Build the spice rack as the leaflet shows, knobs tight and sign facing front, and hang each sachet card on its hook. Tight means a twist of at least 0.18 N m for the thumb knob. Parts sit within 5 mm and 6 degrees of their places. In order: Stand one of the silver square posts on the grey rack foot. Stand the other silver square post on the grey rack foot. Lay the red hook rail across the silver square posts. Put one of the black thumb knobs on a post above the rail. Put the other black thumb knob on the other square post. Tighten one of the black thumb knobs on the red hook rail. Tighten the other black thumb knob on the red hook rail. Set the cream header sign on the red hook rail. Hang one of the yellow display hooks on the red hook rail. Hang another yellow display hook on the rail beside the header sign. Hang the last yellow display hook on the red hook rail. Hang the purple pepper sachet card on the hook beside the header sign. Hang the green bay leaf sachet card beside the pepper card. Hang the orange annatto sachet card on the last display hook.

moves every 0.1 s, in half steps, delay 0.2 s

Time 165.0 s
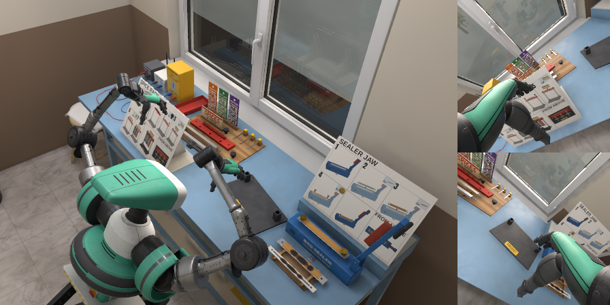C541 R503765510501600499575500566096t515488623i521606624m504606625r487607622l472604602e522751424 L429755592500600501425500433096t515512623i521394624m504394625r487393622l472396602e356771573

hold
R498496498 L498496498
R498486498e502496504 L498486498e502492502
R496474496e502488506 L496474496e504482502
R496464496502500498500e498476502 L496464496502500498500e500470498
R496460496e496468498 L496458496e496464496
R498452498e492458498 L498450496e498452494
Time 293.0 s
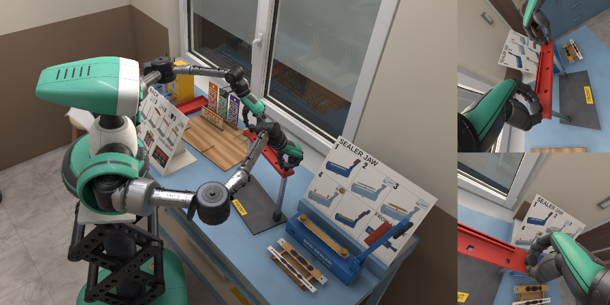C541 R559748519500600501599500512022t514528624i524565626m507565625r490540560l479540554e495709439 L531749573500600501425499567022t516472624i524435626m506435625r490460560l479460554e440718623

R500498500498616502500r500501498l500501498 L500496498498616500500
R498498500498614502500e484488635 L500496498498616500500
R494498500498590502500 L500496496498592500500i499509497r499499499l500499499
R494498500498548500500t504518494r499501499l500501499 L498496496498548500500
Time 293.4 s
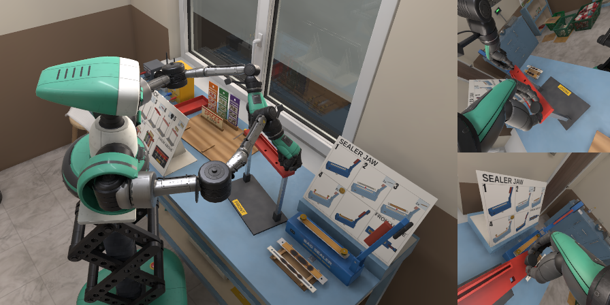C541 R560748519501600501578500438022t514528624i524565626m507565625r491541557l479540552e494707461 L531749573501600501496499600022t516472624i524435626m506435625r491459557l479460552e454718612

hold
Lt499483495r500498499l500499499
R496498500500500502500r500502499
hold
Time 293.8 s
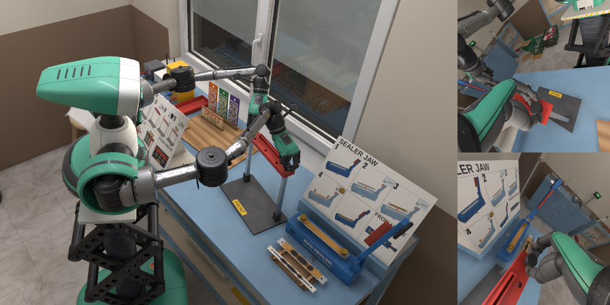C541 R559748519501600500563499423022t515528624i524565626m507565625r490541556l478541551e492707469 L531749573500600500517500599022t515472624i524435625m506435625r490459557l478459551e459718608

hold
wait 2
R498496498 L498494500
hold
hold
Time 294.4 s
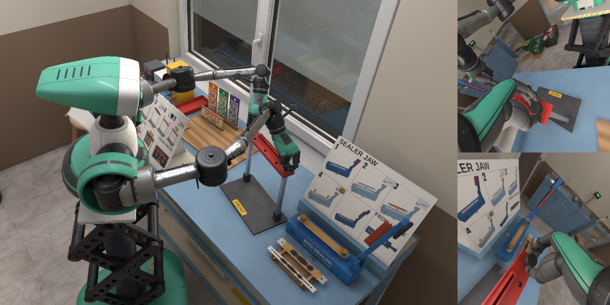C541 R559748519500600500563500423022t515528624i524565626m507565625r490543556l478541551e492707469 L531749573500600500517500599022t515472624i524435625m506435625r490457556l478458551e459717608

hold
R498496500500496500500t501509498i499495499m499495499 L498496498500496500500t500491498i499504499m500505499
R498496500500482500500t500501500i500499500m500499500e505492474 L498496498500482500500t500501500i500501500m500501500
R500496500500444500500t500499500i500501500m500501500 L498496500502444500500i500499500m500499500
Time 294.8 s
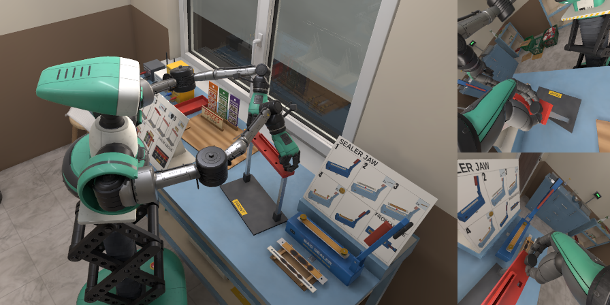C541 R559748519500600500564500423022t515528624i524565626m507565626r490543556l478541551e492707469 L531749573500600500516500599022t515472624i524435625m506434626r490457556l478458551e459717608

R500498498502408500500t500499500i500502500m501502500 L498498502502406502500t500501500i500498500m500498500e425502564
R498498498502386500500t500498500i500502500m500503500 L498498500500386500500t500501500i500497500m500498500
R498498498500382500500t500498500i500503500m500503500e503510384 L498498498500382500500t500502500i500497500m500497500
R500500498500382500500t500496500i500504500m500504500r500499504l500500502 L498500500500382500500t500503500i500496500m500496500
